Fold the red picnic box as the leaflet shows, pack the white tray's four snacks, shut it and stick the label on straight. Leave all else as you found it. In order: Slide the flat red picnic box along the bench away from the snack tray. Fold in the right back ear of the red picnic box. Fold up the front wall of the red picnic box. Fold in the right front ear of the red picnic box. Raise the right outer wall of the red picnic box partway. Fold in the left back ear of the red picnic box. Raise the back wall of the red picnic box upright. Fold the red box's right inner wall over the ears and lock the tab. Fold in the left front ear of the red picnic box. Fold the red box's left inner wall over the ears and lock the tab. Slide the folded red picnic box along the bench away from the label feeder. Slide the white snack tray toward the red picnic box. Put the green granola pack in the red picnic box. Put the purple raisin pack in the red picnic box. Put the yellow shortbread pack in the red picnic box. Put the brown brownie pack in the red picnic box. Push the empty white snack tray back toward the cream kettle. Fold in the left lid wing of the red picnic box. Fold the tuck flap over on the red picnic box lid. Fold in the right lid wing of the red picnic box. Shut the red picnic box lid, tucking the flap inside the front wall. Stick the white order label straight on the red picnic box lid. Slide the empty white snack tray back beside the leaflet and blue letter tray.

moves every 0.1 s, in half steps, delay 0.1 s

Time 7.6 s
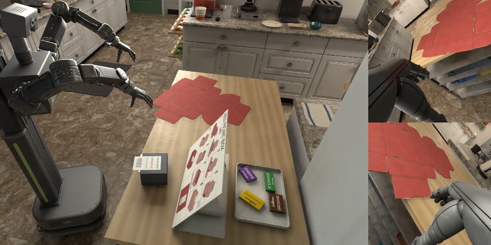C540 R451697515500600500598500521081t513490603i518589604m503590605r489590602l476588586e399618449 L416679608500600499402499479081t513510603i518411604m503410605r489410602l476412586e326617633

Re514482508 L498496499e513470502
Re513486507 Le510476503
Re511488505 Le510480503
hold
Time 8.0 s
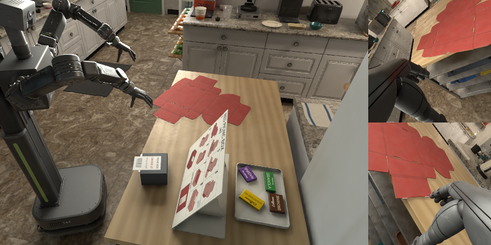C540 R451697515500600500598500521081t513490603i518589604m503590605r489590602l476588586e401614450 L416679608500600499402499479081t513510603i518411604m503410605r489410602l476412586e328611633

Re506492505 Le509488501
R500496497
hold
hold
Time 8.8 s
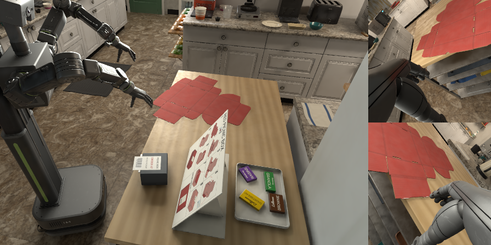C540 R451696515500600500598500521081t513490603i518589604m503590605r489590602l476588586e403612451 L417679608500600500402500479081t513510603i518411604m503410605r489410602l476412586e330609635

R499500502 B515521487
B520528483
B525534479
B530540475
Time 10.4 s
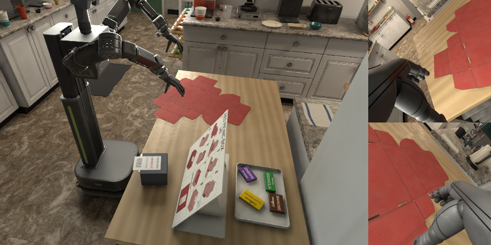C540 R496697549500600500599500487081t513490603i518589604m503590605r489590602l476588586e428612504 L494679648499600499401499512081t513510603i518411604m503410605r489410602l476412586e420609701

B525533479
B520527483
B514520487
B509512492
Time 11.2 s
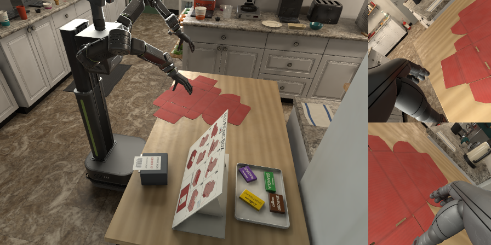C540 R504696553500600500598500482081t513490603i518589604m503590605r489590602l476588586e434612512 L508679652499600500402499518081t513510603i518411604m503410605r489410602l476412586e437609710

hold
hold
hold
hold
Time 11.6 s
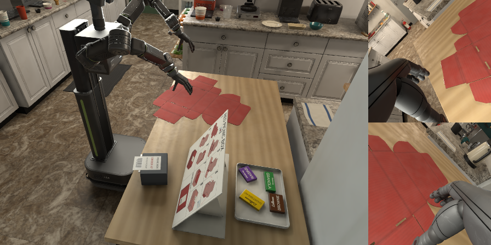C540 R504697553500600500598500482081t513490603i518589604m503590605r489590602l476588586e434612512 L508679652499600500402499518081t513510603i518411604m503410605r489410602l476412586e437609710

hold
R497500500503500500500
R495502511510504503500
R488508526527514507500e502508497
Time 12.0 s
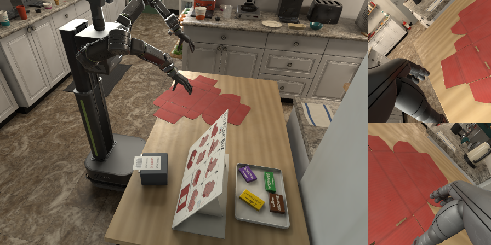C540 R504697553500600501598500482081t513490603i518589604m503590605r489590602l476588586e434612512 L508679652499600500402499518081t513510603i518411604m503410605r489410602l476412586e437609710

R479510549547524514500e503512492
R472508573569538520500e504518488
R468500595592552527500e503526482
R469486611612568537500e502534477
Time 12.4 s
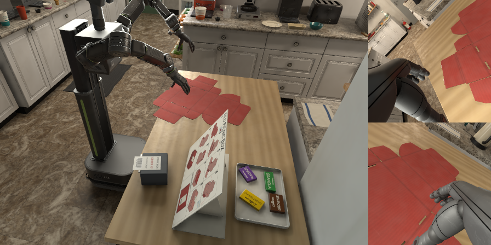C540 R500698565493593536592520467081t513490603i518589604m503590605r489590602l476588586e435615510 L508679652499600500402499518081t513510603i518411604m503410605r489410602l476412586e437609710

R476462618631582548500e500540473
R490434616646596561500e500544470
R509408600659610573500e496550465
R533388571669620588500e494556461
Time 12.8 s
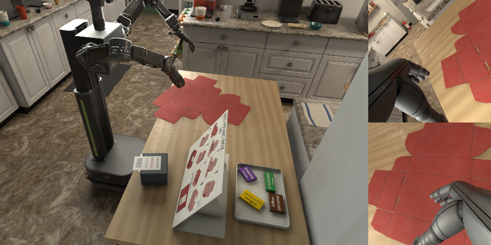C540 R498688587508538592556575465081t513490603i518589604m503590605r489590602l476588586e435621506 L508679652499600500402499518081t513510603i518411604m503410605r489410602l476412586e437609710

R557380531678626602500
R576384481684630611500
R588408430691632619500
R587442387693632622500
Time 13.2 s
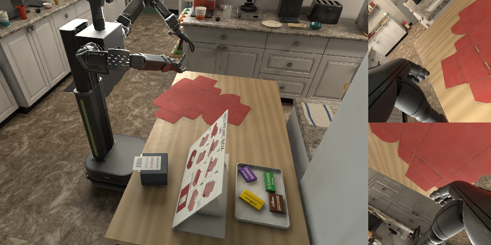C540 R512667587573472562498590543081t513490603i518589604m503590605r489590602l476588586e433629500 L508679652499600500402499518081t513510603i518411604m503410605r489410602l476412586e437609710

R577486353696632622500
R555530335692632617500
R528570328687636611500e473560466
R497600334677638604500e472552470
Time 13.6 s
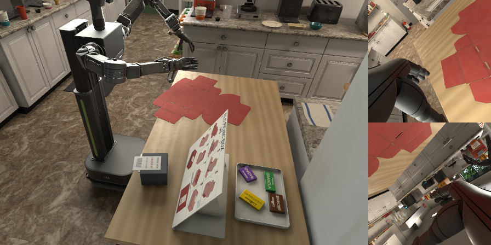C540 R524669559595518476524503597081t513490603i518589604m503590605r489590602l476588586e429640493 L508679652499600500402499518081t513510603i518411604m503410605r489410602l476412586e437609710

R465618351662638593500e475542477
R437624373644638584500e475542480
R418620396622634576500
R408608419601624568500
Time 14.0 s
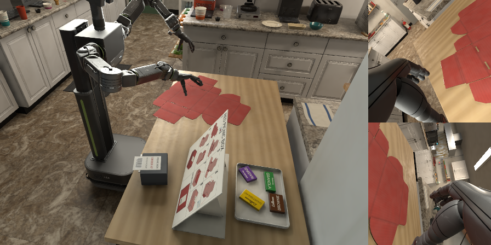C540 R515692536540586469590470532081t513490603i518589604m503590605r489590602l476588586e424648489 L508679652499600500402499518081t513510603i518411604m503410605r489410602l476412586e437609710

R407590440580612560500
R415570458561594552500
R426552473544574542500
R443534483528554530500
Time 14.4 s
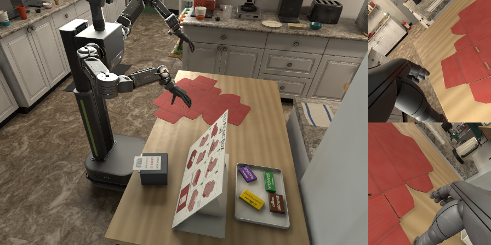C540 R501704529502600494597497474081t513490603i518589604m503590605r489590602l476588586e421651487 L508679652499600500402499518081t513510603i518411604m503410605r489410602l476412586e437609710

R464518491516532519500
hold
hold
hold
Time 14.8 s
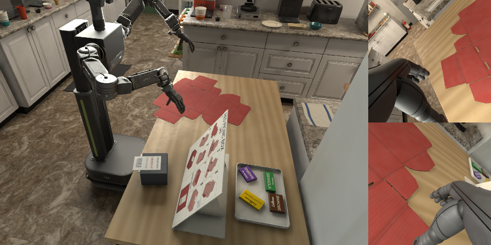C540 R495708528491599505590510457081t513490603i518589604m503590605r489590602l476588586e420653486 L508679652499600500402499518081t513510603i518411604m503410605r489410602l476412586e437609710

R497500500
hold
hold
R496498499
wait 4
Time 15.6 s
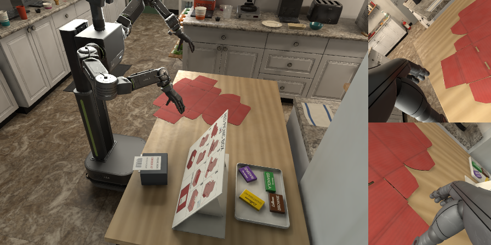C540 R495708527491599505590510457081t513490603i518589604m503590605r489590602l476588586e420653486 L508679652499600500402499518081t513510603i518411604m503410605r489410602l476412586e437609710

L498498506
L501494523501498498500
L502488548504494498500e479502519
L501482580506490495500e462508532
L499480608508488496500e448518544
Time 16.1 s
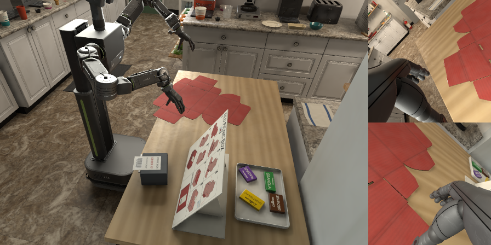C540 R495708527491599505590510457081t513490603i518589604m503590605r489590602l476588586e420653486 L508678656500600501401500516081t513510603i518411604m503410605r489410602l476412586e435610711

L493484626508488496500e436536555
L484496631507488500500e432554560
L474512627505492504500e432572560
L470530609501500508500e439586557
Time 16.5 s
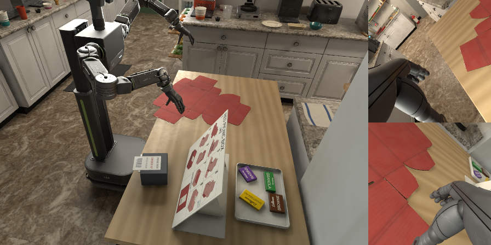C540 R495708528491599505590510457081t513490603i518589604m503590605r489590602l476588586e420653486 L507676677502600504400501510081t513510603i518411604m503410605r489410602l476412586e425615720

L470546579497510510500e458604548
L473558544496520512500e479610536
L478566506495530514500e500612524
L487564473496538512500e522612514
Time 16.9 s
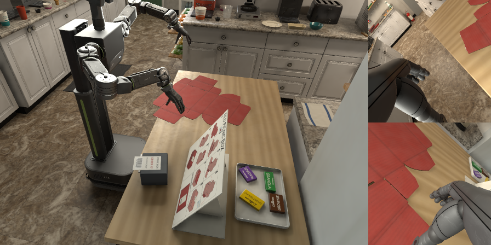C540 R495708528491599505590510457081t513490603i518589604m503590605r489590602l476588586e420653486 L503683690497600502401496515081t513510603i518411604m503410605r489410602l476412586e416631729

L493556448497544510500e538604503
L499544433500548507500e547592492
L503534428501548506500e554574487
L505522432503544502500e552554483
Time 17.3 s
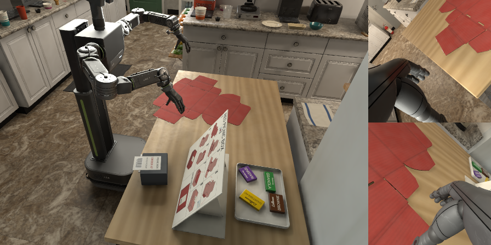C540 R495708528491599505590510457081t513490603i518589604m503590605r489590602l476588586e420652486 L502693680491600503410491543081t513510603i518411604m503410605r489410602l476412586e422651730

L504512444504536501500e543536484
L502506460503524500500e535520486
L500502476503514500500
L498500489500506500500
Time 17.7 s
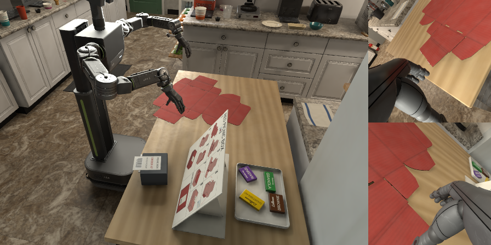C540 R495708528491599505590510457081t513490603i518589604m503590605r489590602l476588586e420653486 L503695673491599506418489557081t513510603i518411604m503410605r489410602l476412586e427655728

hold
hold
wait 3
L496496499
hold
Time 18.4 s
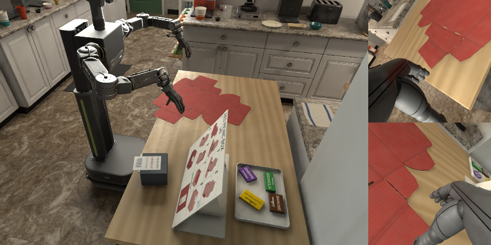C540 R495708528491599505590510457081t513490603i518589604m503590605r489590602l476588586e420653486 L503695672491599506419489558081t513510603i518411604m503410605r489410602l476412586e428655727

hold
hold
R497500500 L502502494
R497504500 L530512470
R497508500 L562524441
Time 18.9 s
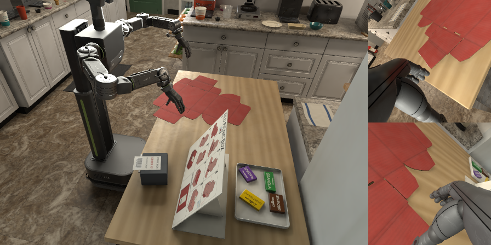C540 R495708528491599505590510457081t513490603i518589604m503590605r489590602l476588586e420653486 L503695672491599506419489558081t513510603i518411604m503410605r489410602l476412586e428655727

R498512499e506498505 L588534420
R498514499e506494505 L597538410
R497514500500502500500e506492502 L599538408
R496512502 L597538407e597548400
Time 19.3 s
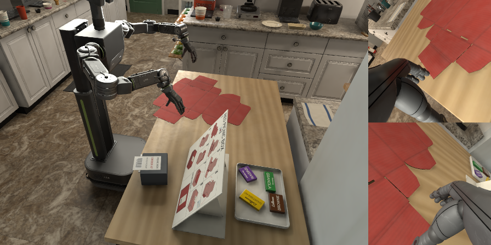C540 R495710528490599504590511457081t513490603i518589604m503590605r489590602l476588586e420652486 L515700661491599506419489558081t513510603i518411604m503410605r489410602l476412586e443665718

R494512501 L597538407
R497510500 L597536407
R497514500 L597538407
R497514500 L597538407
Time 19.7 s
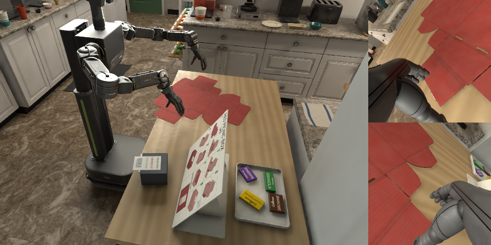C540 R495712528491599504589510456081t513490603i518589604m503590605r489590602l476588586e420652487 L532707646490599506419489558081t513510603i518411604m503410605r489410602l476412586e458672701

R497512500 L599540408
R497512500 L593538412
R497508500 L565526438
L532512466
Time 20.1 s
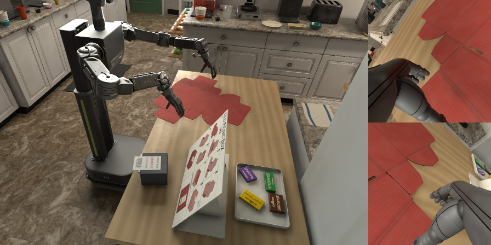C540 R495714528491599505589510456081t513490603i518589604m503590605r489590602l476588586e421653487 L549713631490599506419489558081t513510603i518411604m503410605r489410602l476412586e470673678

hold
hold
hold
hold
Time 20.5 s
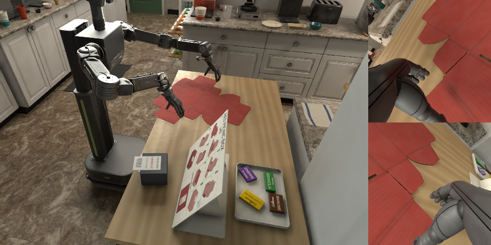C540 R494715528491599505589510456081t513490603i518589604m503590605r489590602l476588586e421653487 L553715627491599506419489558081t513510603i518411604m503410605r489410602l476412586e472672671

hold
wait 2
R499498502
hold
hold
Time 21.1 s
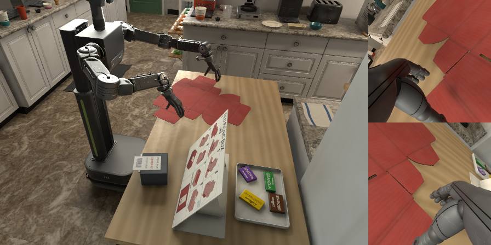C540 R495715528491599505589510456081t513490603i518589604m503590605r489590602l476588586e421653487 L553715627492599506419490558081t513510603i518411604m503410605r489410602l476412586e472672671

Le504488498
Le508476503
L497498500e511464505
R497498500 Le510460507
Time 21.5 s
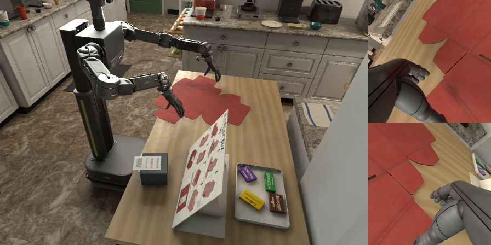C540 R495715528491599505589511456081t513490603i518589604m503590605r489590602l476588586e421653487 L553715627492599506419490558081t513510603i518411604m503410605r489410602l476412586e472671672

Le508456506
Le508458503
Le508460499
hold
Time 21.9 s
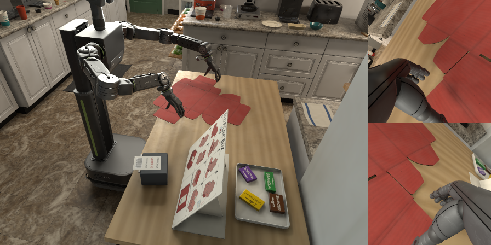C540 R495715528491599505589510456081t513490603i518589604m503590605r489590602l476588586e421653487 L553715627492599506419490558081t513510603i518411604m503410605r489410602l476412586e473664674

hold
hold
hold
hold
R499518502 L496516502
